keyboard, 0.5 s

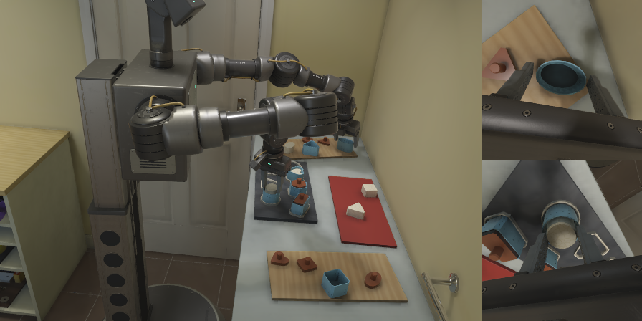R 139 717 1139, 8 99 13, -86 0 51, 44. L 485 738 1556, 28 90 34, 78 0 -63, 81. Base. Camera 1647, 2 48 88, 100 -5 0

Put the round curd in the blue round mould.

R> a1 f1 x1 L> f2 w1
